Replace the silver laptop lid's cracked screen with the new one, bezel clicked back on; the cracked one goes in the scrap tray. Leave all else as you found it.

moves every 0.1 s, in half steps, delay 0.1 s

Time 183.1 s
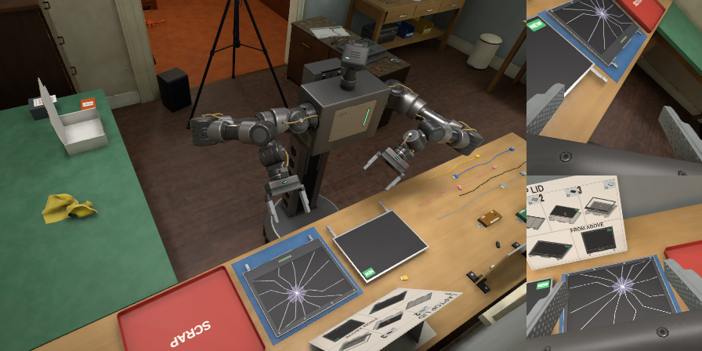C547 R536725410533556424411492456110e458697483 L627749478432555451428466561110e731730522

hold
R500496500 L500496500
R500484500e500484500 L500484500e500484500
R500466500e500466500 L500466500e500468500
R500450500e500450500 L500450500e500450500
R500440502e502444498 L500440502e500440498
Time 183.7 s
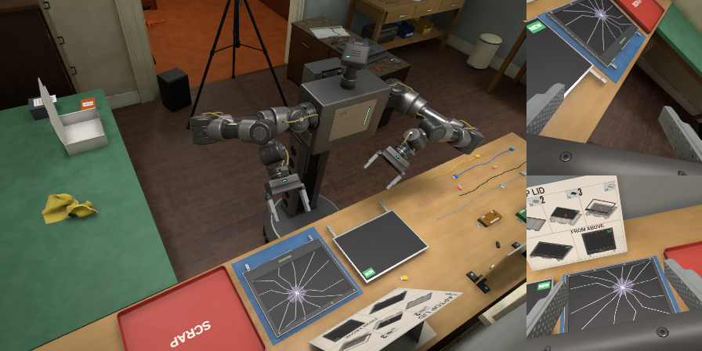C547 R536722410533556424411492456110e458694483 L627746478432555451428465561110e731727522

R502436502e502442498 L500438502e500436498
R500440500e502444500 L500442500e500442498
R500450500e500450500 L500450500e500450500
R500450500e500452500 L500450500e500450500
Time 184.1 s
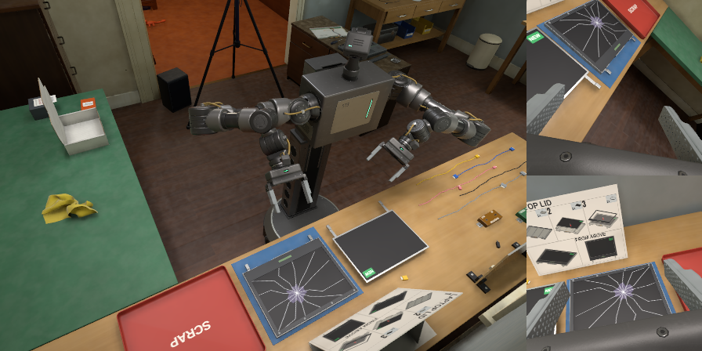C547 R536711410532556424411492456110e458684483 L627735479432555451428465561110e731716522

R502450500e500452500 L500450500e500452500
R502456500e500454500 L502454500e500456502
R500462500e500458500 L502462500e500462502
R500472500e498466500 L500472500e500472504
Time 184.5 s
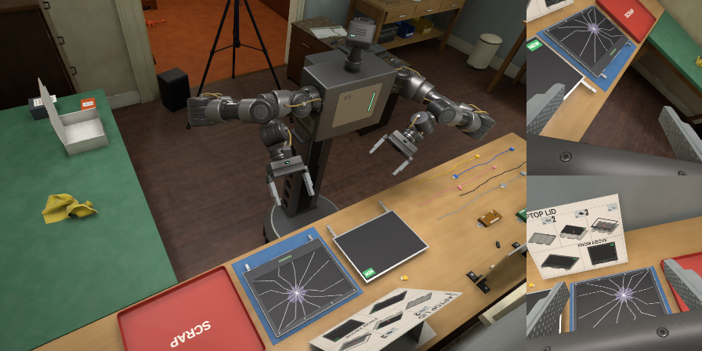C547 R536702410533556424411492456110e458674483 L627726478432555451428465561110e731707522

hold
hold
hold
R500498500
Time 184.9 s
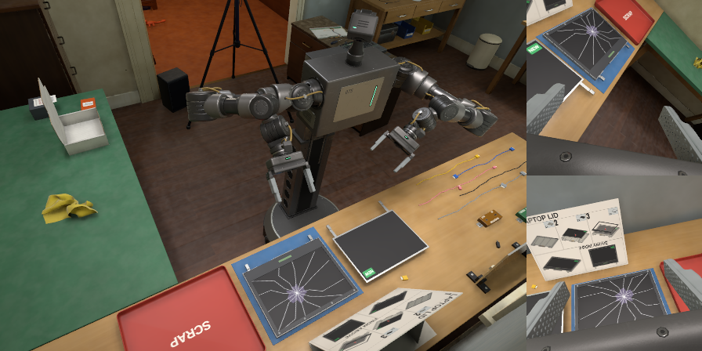C547 R536699410533556424411492456110e458670483 L627722479432555451428466561110e731703522

hold
hold
B500500497
B498500490
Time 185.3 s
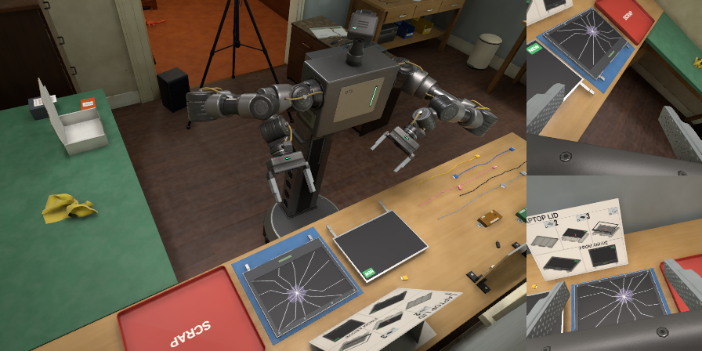C547 R536698410533556424411492456110e458670483 L627722478432555451428466561110e731703522

B497500481
B495500471
R494498504 B494500462
B492500453
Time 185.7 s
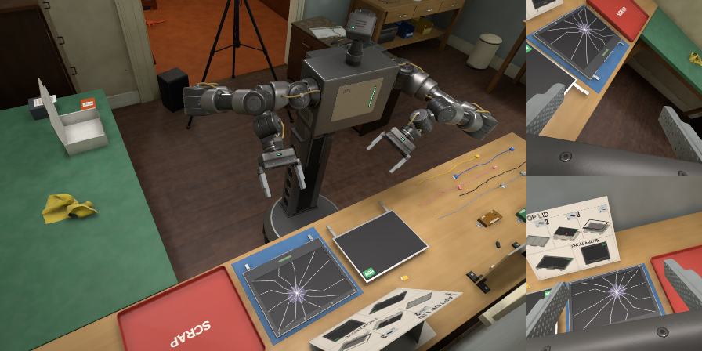C547 R527699415528556422408492461110e454670490 L621722478429555456432465565110e728703517

B491500446
B489501439
R498500502 L498500500 B488501432
B488501427
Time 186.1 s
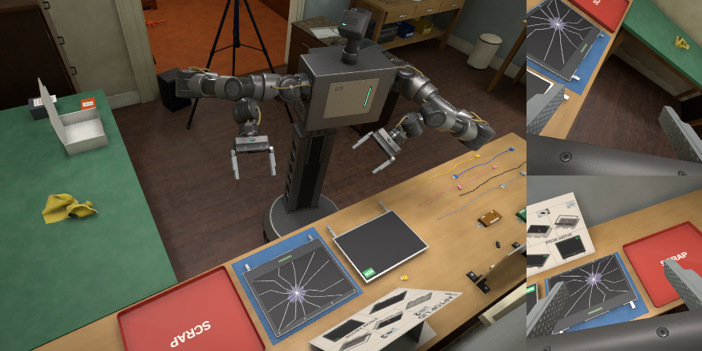C547 R501699431515556419403492476110e442670516 L605722478423555467443465575110e718703501

B487501422
B486501419
B486501415
B486501414
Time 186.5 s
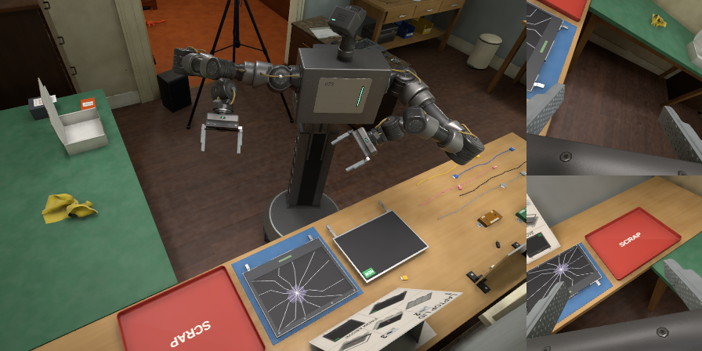C547 R471699461496556417400492499110e433670556 L582722483418555485462465586110e698703480

R500498502 L500498502 B485501414
B485501413
B485501413
B486501417
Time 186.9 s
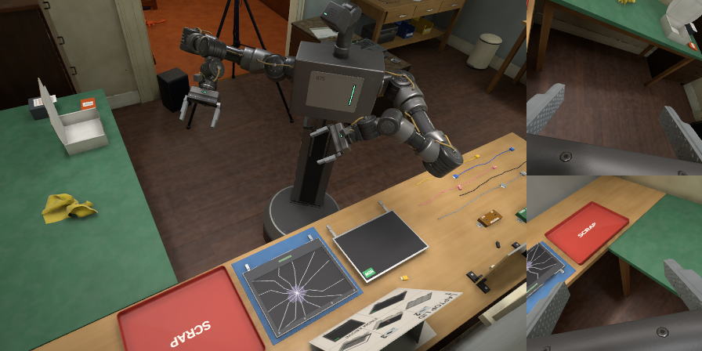C547 R446698500476556421403492523110e432670601 L560722494417555506484465592110e671703462

B487501421
B488501425
B488501431
B489501437
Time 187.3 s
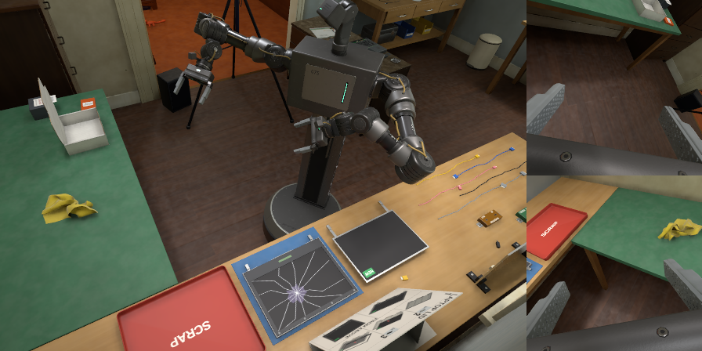C547 R433698539459556428411492544110e442670642 L542722508420555524505466594110e643703452

B490501444
R502500498 B492501451
L502500498 B493501460
B495500468
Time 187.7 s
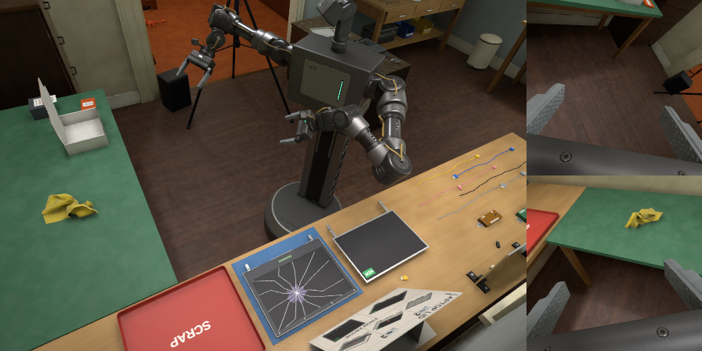C547 R429698568449556435419492557110e455670670 L532722521425555536519466592110e622703449

B496500478
R502498498 L502500498 B498500487
R502498496 L502500498 B500500494
L502500498 B506500494
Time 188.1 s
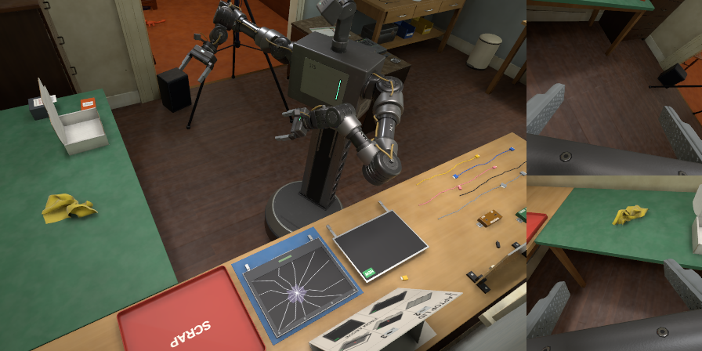C547 R429698579445556438422492562110e462670680 L529722525427555541525466591110e613703449

B515500489
R496502496 B525500481
B534500474
R492504496 B541499467
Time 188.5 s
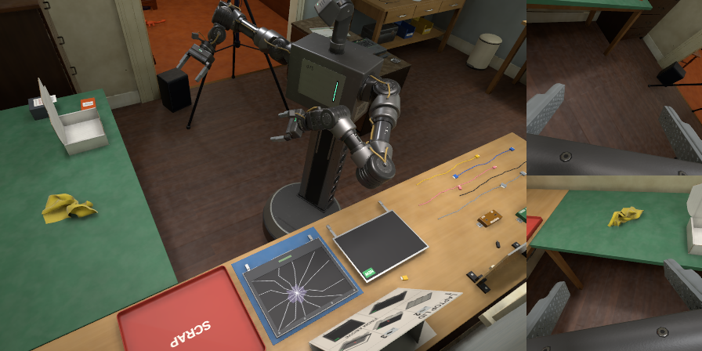C547 R425698579443556440424492565110e460670679 L523722522428555543528466590110e606703444

R496502500 B549498460
B556498455
B562497453
R498502498 B566497449
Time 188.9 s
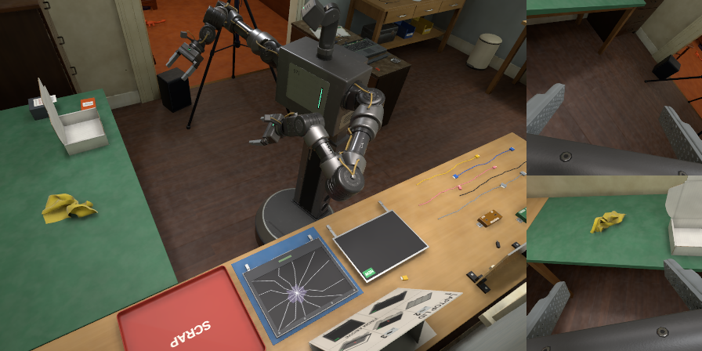C547 R410698583436556447432492573110e458670679 L501722515434555551538466586110e577703430

R498502500 B571496445
B573496444
L498500502 B575496443
B574496445
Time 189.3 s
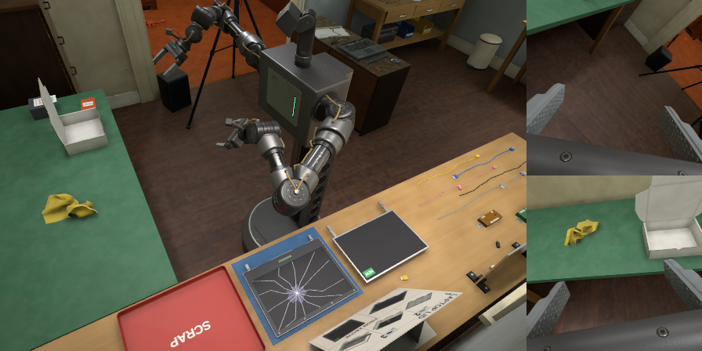C547 R391698591429556458445492583110e454670679 L470722510443555561551465579110e532703414

B573496444
B570496446
B568497449
B564497451
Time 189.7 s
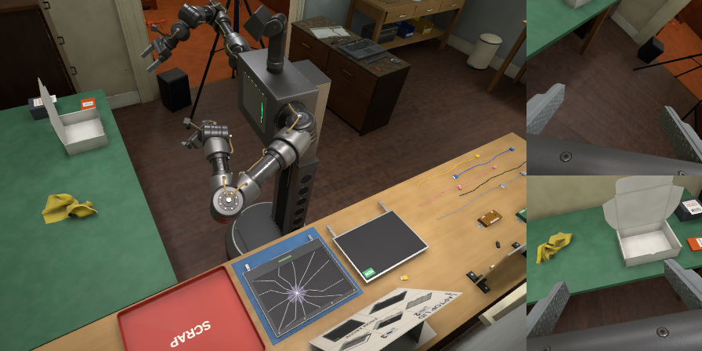C547 R373698602423556470459492591110e449670679 L438722509453555569563465570110e484703404

B558497455
B551498460
B545498467
R504496500 B537499473
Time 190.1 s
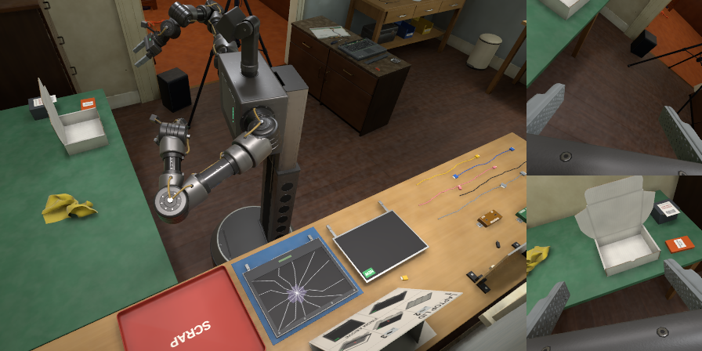C547 R359699613420556480470492595110e445670679 L412722512463555575571465561110e444703403

B528499479
B519499487
R504498498 L504498498 B509499493
B503499501
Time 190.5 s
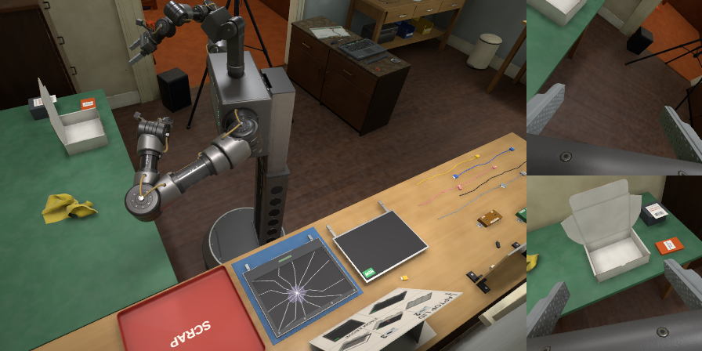C547 R353699618419556484475492597110e442670679 L401722515467555577574465557110e423703404

B500499508
B501499515
B502500524
B504500532
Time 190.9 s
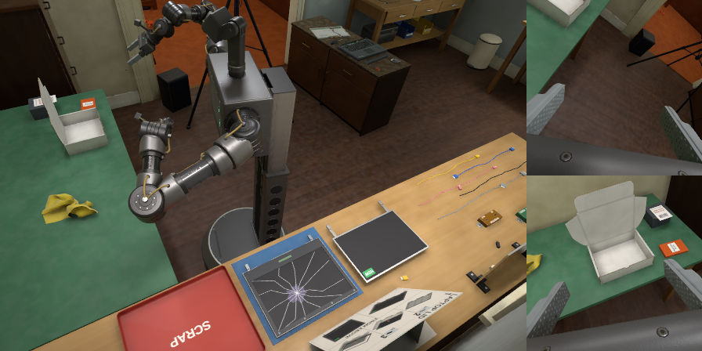C547 R352698613419556482473492596110e438671678 L402722512464555575573466559110e425703402

R496502496 B505500540
L502500498 B506500548
B506500556
L502500496 B507500561
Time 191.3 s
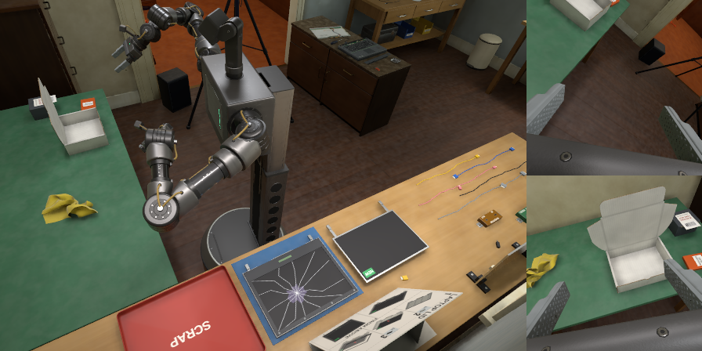C547 R340699594422556472461492592110e420671670 L403722500456555571565466568110e437703394

R500498496 B508500566
B509500571
B509500576
B510500581
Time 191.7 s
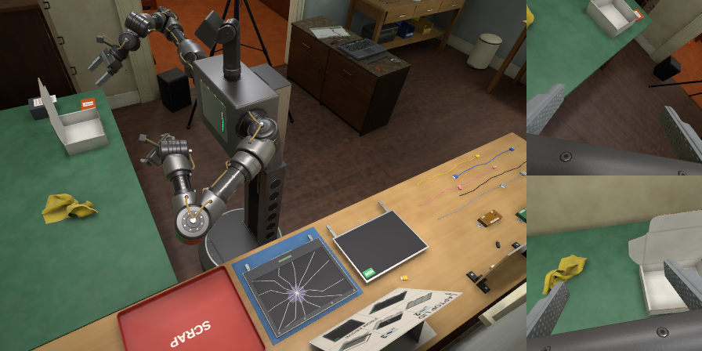C547 R327698562429556458445492583110e392671652 L407722481443555561551466579110e461703385

B510500584
B511500588
R502500498 B511500589
B511500591
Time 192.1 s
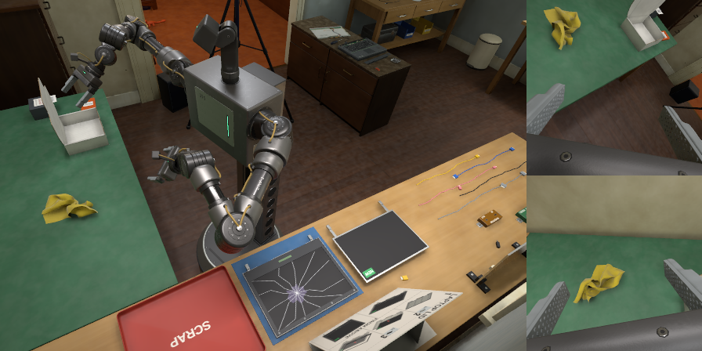C547 R320698520441556442427492568110e363671624 L417722460430555546531466589110e491703379

B511500591
R502498500 B511500591
Re502496504 B511500591
B510500588
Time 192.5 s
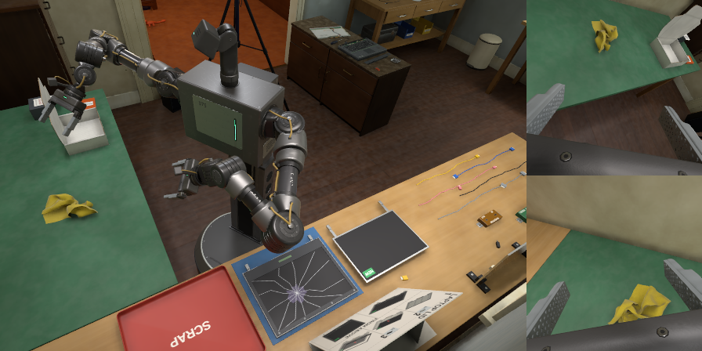C547 R324699475457556429412492547110e339671585 L433722441421555527508465594110e525703381

B510500585
B510500582
B510500577
R500500502 B509500573
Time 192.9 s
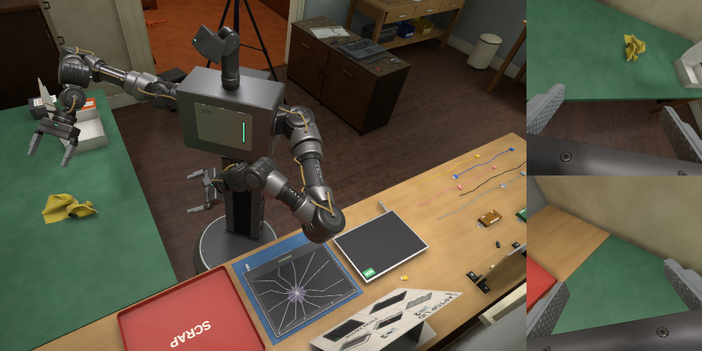C547 R338698435474556421404492525110e327670546 L451722427417555508486465593110e555703390

B509500568
B508500560
B507500554
B506500547
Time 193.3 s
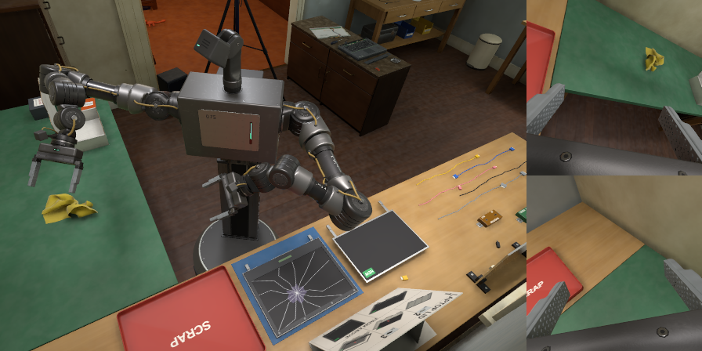C547 R355699407489556418401492508110e324670513 L468722420417555493470465589110e577703403

R498498504 B505500539
L498500502 B504500531
B503500522
R498500502 B502500513
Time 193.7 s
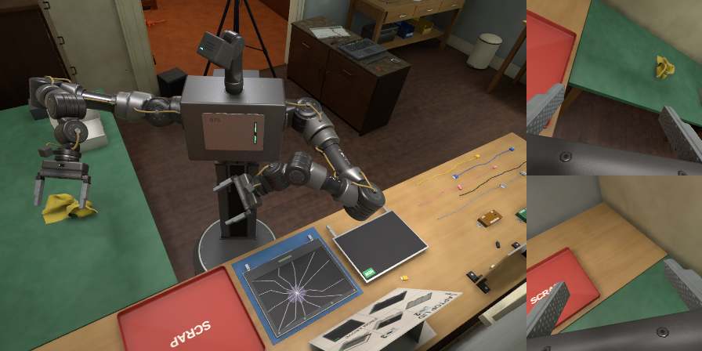C547 R367698392498556417400492497110e325670493 L478722417418555484460465585110e590703413

hold
R498500502
L498498502
hold
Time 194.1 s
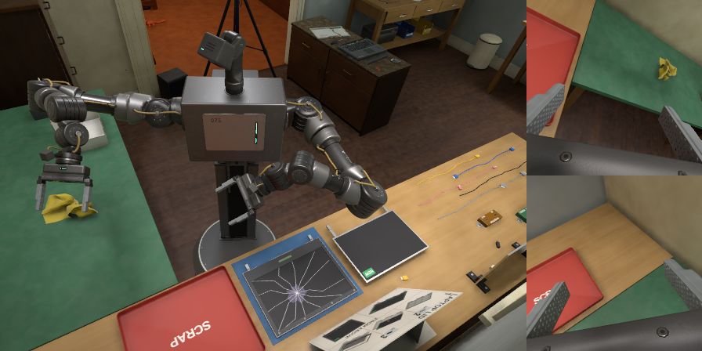C547 R368698390499556417400492495110e326670488 L479722416418555483459465584110e592703415

hold
hold
R508502504498494496460e499502522 L508506494504494502460
R514504510494488492460 L516512490508488502460
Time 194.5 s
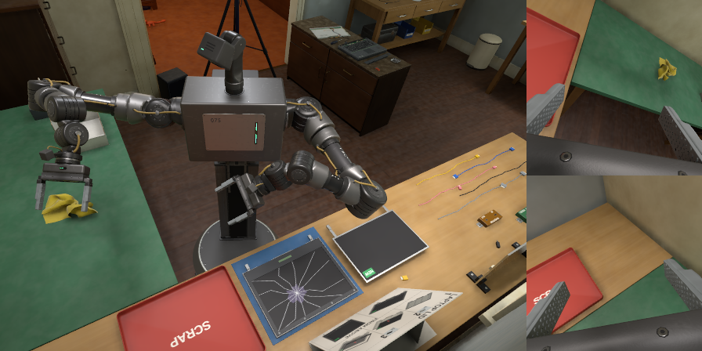C547 R368698390499556417400492495110e326670489 L479722416418555483459465584110e592703414

R522506515492482488460 L526520483512482504460
R529508521488476484460 L533524479516476504462
R535510525485470480460 L541532473520470505500
R537510527483468478460 L545536469522466505500
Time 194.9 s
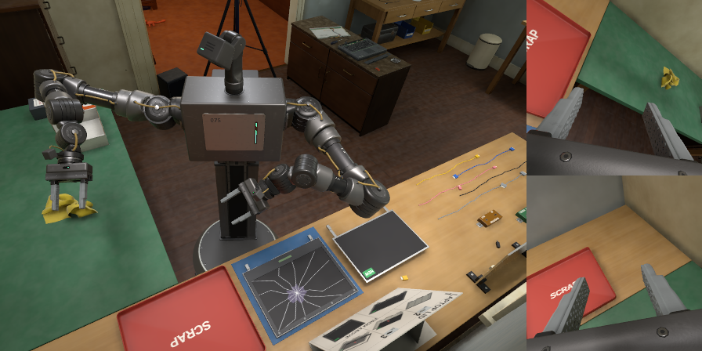C547 R373700393514551415401499483054e326668500 L484726413420555477450457575069e596706417

R537510527483466476460 L545538469524464505500
R539510529481466477467 L543536469524464505500
R539510529481464477500 L543536471524466505500
R543512531481464479500 L543536473522466503500
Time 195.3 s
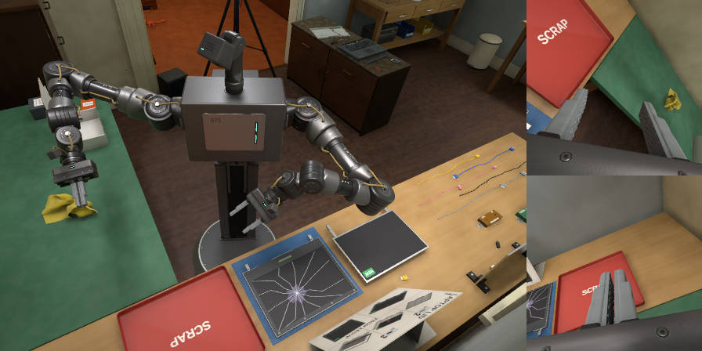C547 R380702398538537416408510463000e328669514 L492733407424556468437445554061e603711423

R547514529483464478500 L545538475522464503500
R549518529483464480500 L545536477522464505500
R551520531485464480500 L545538479522464505500
R553520533485464480500 L544538483522466503500
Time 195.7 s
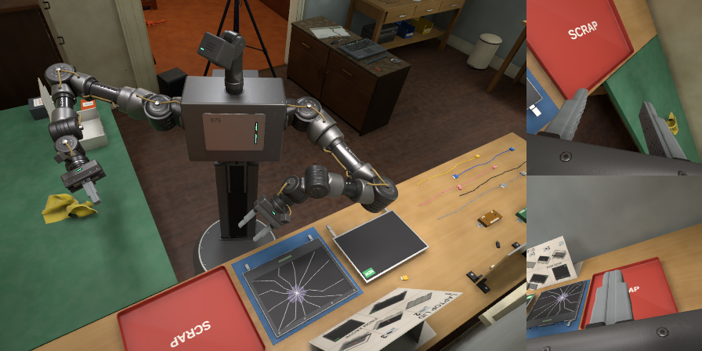C547 R388705404561522424421516441000e329673517 L500740402430560460429437530061e608713428

R555520532485464480500 L542536485522466503500
R559524530485464480500 L542536487522466503500
R565528530485462482500 L542538489522464503500
R573532532486462484500 L542538491522464503500
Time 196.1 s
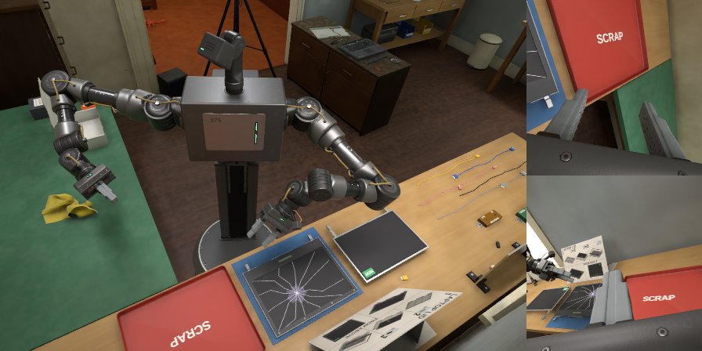C547 R399709410579507439439518423000e327677511 L508747399438564454426432504061e611715432

R579538532486462486500 L542538491522464503500
R587542532488462486500 L542536493522464503500
R595548529490462490500 L542536495522464503500
R601552527490464492500 L542538497522464501500
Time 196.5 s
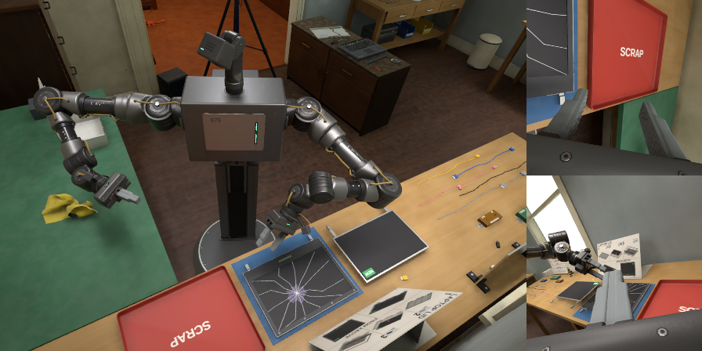C547 R414716416592494460462515409000e324683496 L516754398448570451431432477061e613715433

R605556523490468496500 L540538499522464501500
R609560519492470500500 L540538501522464501500
R610562515494472504500e529560381 L538536505522462501500e498482488
R610562511494476508500 L538538509522464501500e500470486
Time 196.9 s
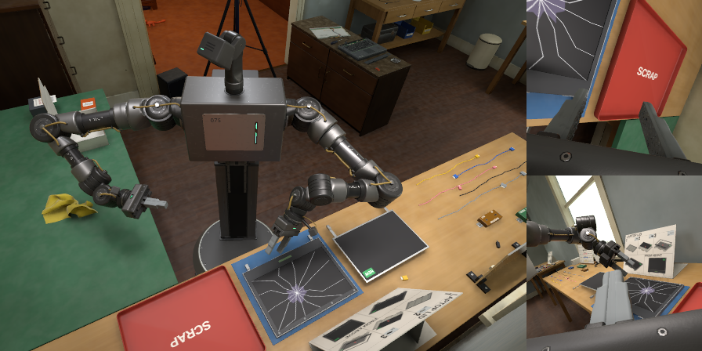C547 R434727420598490481482510402000e326695475 L523761398459576450440436452061e613714433

R610562507496482512500 L538536511522464501500e498470486
R610566503498486516500 L538536511522464501500e496472486
R612564499499488518500 L536536513522464501500e494468484
R610566495499490520500 L536536515522464499500e491468480
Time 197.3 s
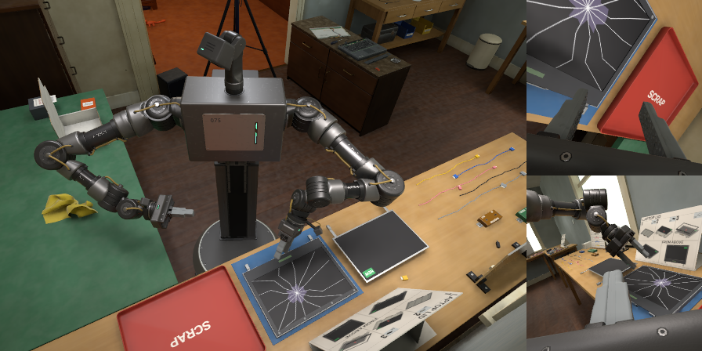C547 R455739421600497493493507400000e335705453 L530768400469583453455444431061e613709431

R608566491499494522500 L536536517522464499500e491468482
R608566491501498524500 L535534519522464499500e491468480
R608566489501500526500 L533534521522464501500e492466484
R606566485503502526500 L533534523522464501500e492472486
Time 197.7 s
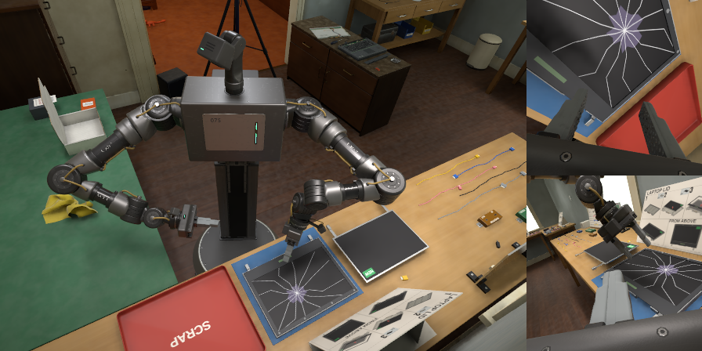C547 R476751419599511498497506400000e349715435 L537775403480589459474455415061e612703428

R606568481503504528500 L533534527522464499500
R605568477503506530500 L531534529522466499500
R605566475501508534500 L531534531522466499500e492488492
R603566473501510534500 L531534533522464499500e492488492
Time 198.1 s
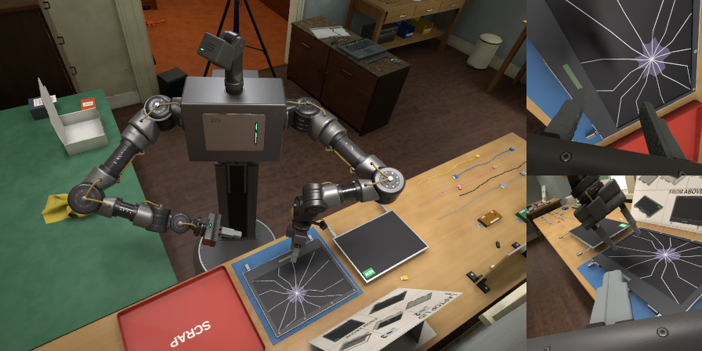C547 R496764415596528496494507400000e368722421 L543781408488594468494468406061e610700426

R605566473501514536500 L531534535522464497500e494494492
R603568471503516536500 L527534537522464499500e494504498
R603566469503516538500 L527532537522464499500e502510504
R601566469503516538500 L527532539522464499500
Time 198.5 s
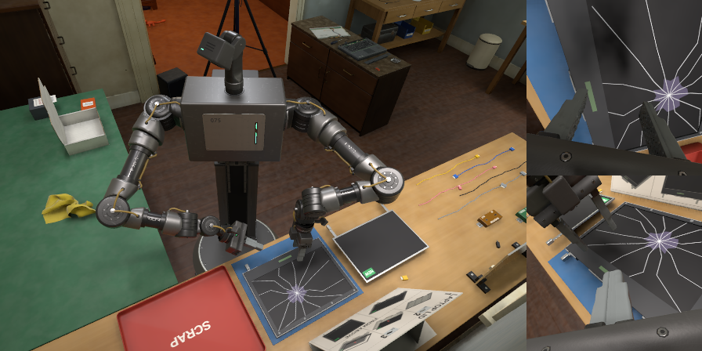C547 R516777410587549489485506401000e392724409 L549787414495598480517481403061e609699425

R599566469503518538500 L527532541522466497500
R597562469501518538500 L525532543522466497500
R587556472501518536500 L521528539520470497500
R573548478501514532500 L519524533516474500500
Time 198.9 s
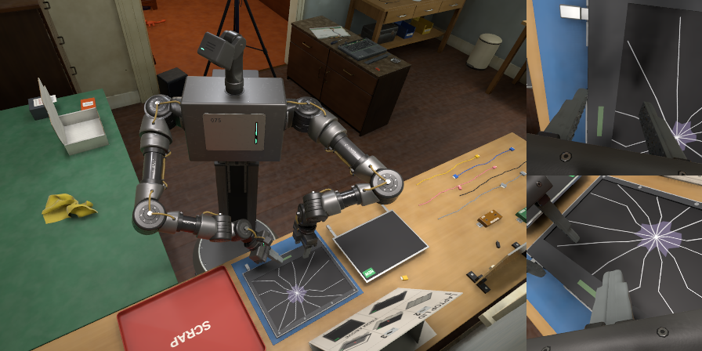C547 R534789404571568482473503404000e421722404 L554794422499600493539494408061e610702427

R548534485503510522500 L513516522512482500500
R524516493 L506508514
hold
hold
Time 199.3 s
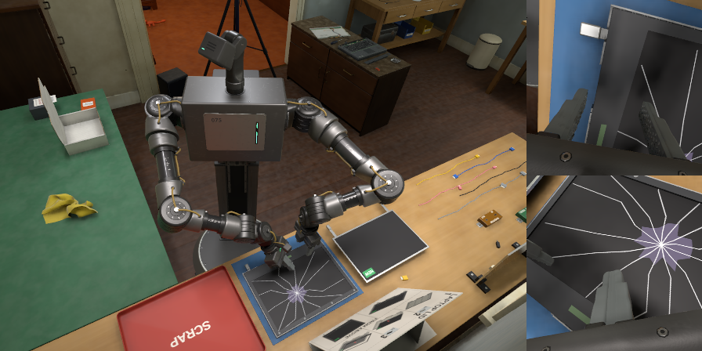C547 R543795401561577480468501405000e441721406 L556796426500600500548500412061e611704428

hold
R498516500498502500500 L500514502
R500532502 L500528504
R498540504 L500538504
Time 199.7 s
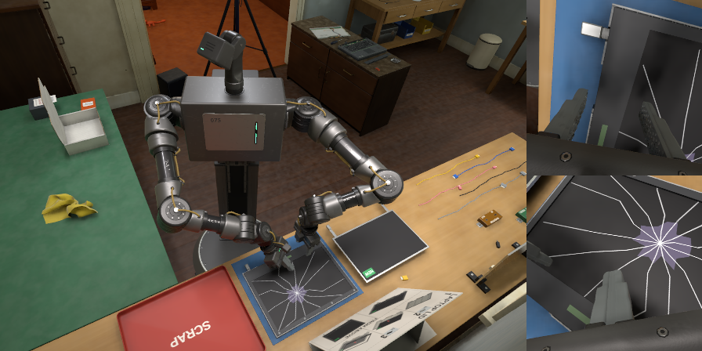C547 R543797401561576478467500406000e441721406 L556798426500600500548500412061e611704428

R498532502 L500536500498500498460
R498524500 L500526500498500500460
R500516500 L500512500500500500460
R500512500 L500502502500500500460
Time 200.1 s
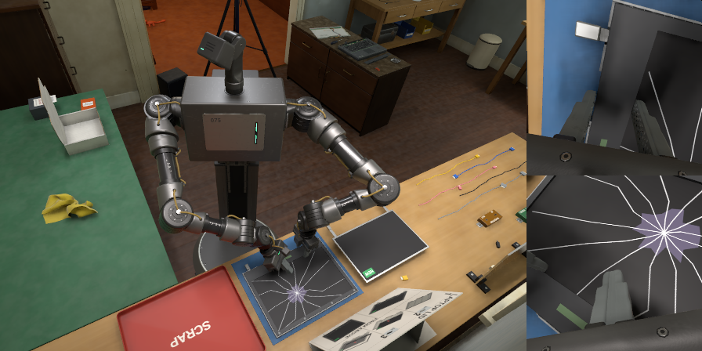C547 R543802402561576478467500406000e441725408 L556804426500600500548499412042e611709429

R500514500 L500500502500500500490
R500514500500500502500 L500500502500500500490
L500500502500500500490
hold
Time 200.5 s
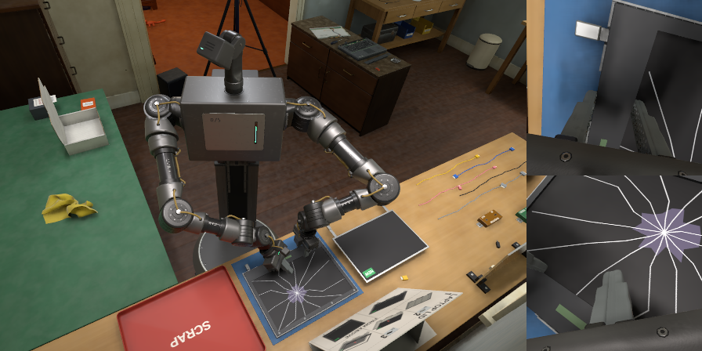C547 R543803402561576478467500406000e441726409 L556804426500600499548499412041e611709430

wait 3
L500494502
L500486502
L500474502
L500466500
L500476498
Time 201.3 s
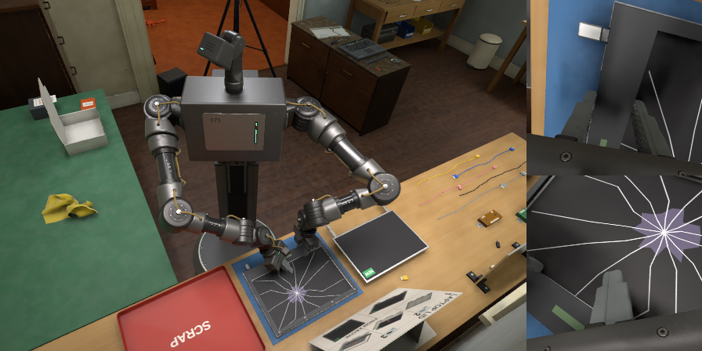C547 R543803402561576478467499406000e441726409 L556801426500600499548499412041e611708429

hold
R498514500
hold
hold
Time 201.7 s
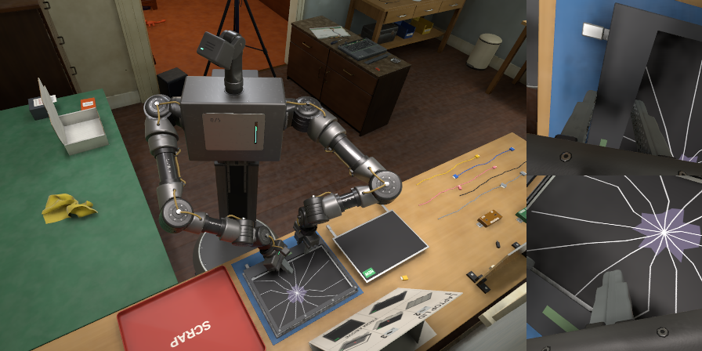C547 R543803402561576478467499406000e441726409 L556798426500600500548499412041e611706429

L500500498
hold
L500500496
hold
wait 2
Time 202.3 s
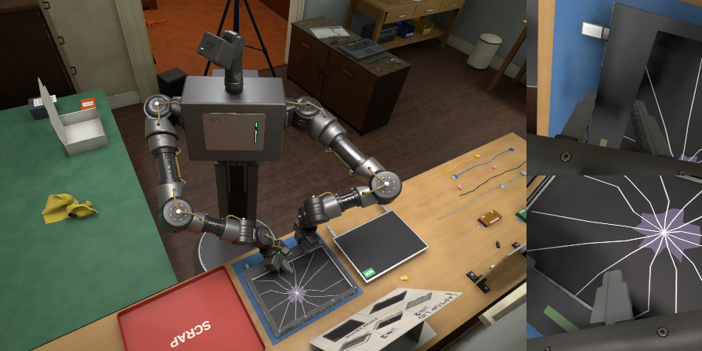C547 R543803402561576478467499406000e441726409 L556798426500600500548499412041e611706429

R498488500 L512498504
R498460500502500502540 L524494511
R498424498502504502540e497446476 L543490521e539482533
R492410500504510504540 L555488528
R480436501508520506540 L565492532
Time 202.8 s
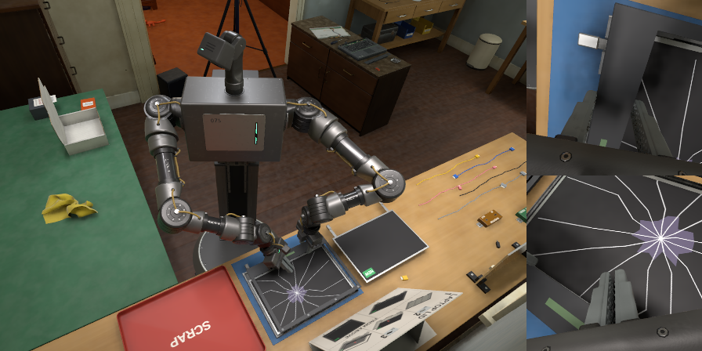C547 R542796401560577478466500406012e441722406 L559798428500600500548500412041e615705432

R470474501514530508528 L571496532
R466502499518536507500 L573500530
R464508499518538507500 L575500528
R464508499518538509500 L573500530
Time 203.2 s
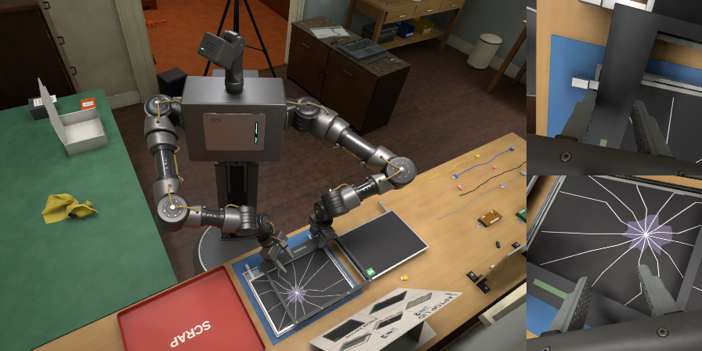C547 R538789402554581475451505413054e440717405 L572797433500600500548500412041e626702444

R464508501516538510500 L573500530
R466508501516538510500 L575500532
R464510501516538510500 L575502532500498500500
R464508501518538509500 L575500532
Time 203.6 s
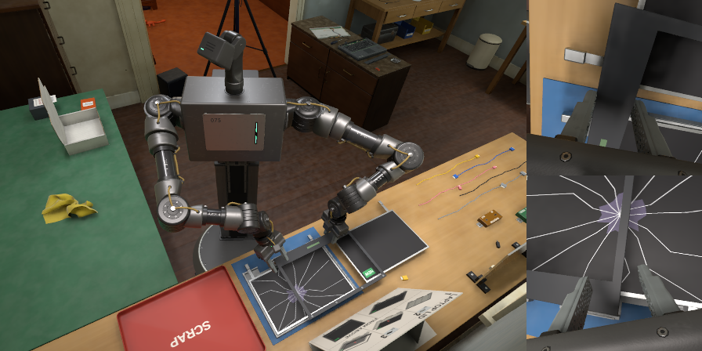C547 R531790402542586472431511429054e442718405 L586797439500600500548500412041e636699461

R462508501518538509500 L573500530
R462508501518540509500 L573500530
R464508503516538508500e514490500 L571500530
R464508503516538508500e514476496 L573500530
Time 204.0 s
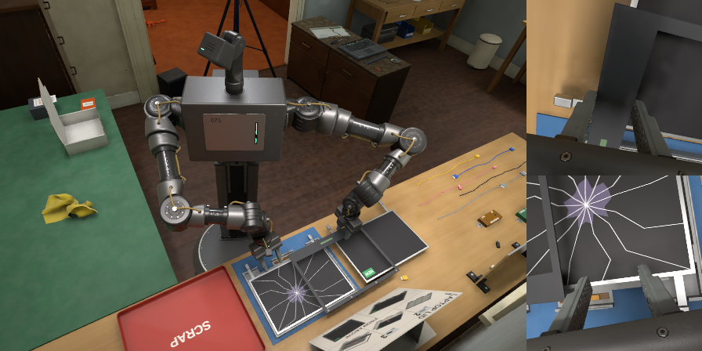C547 R524792402531591474414514450054e443719406 L600797444500600500549500413041e641695477

R464508501516538510500e512468492 L575500528
R464506501518538509500e514468494 L575500530
R464508503518538509500e512470494 L573500530
R462506503518538509500e510470494 L573500530
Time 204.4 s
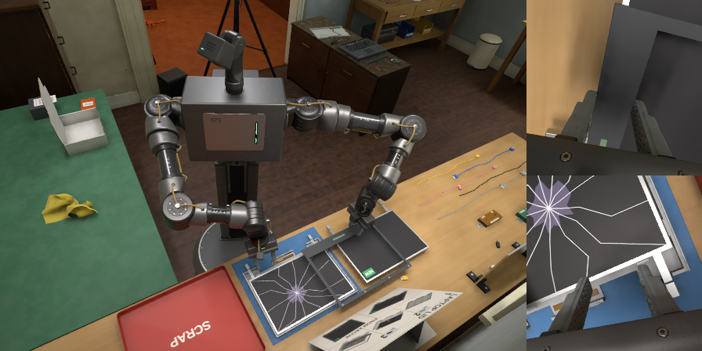C547 R517793402520595478404514474054e446715405 L614797450500600500549500413041e644692490

R464506505518538509500e506472494 L573500530
R464506505518538509500e504474494 L573500530
R464506505518538507500e504476494 L573500530
R464506503516536508500e502478494 L573500530
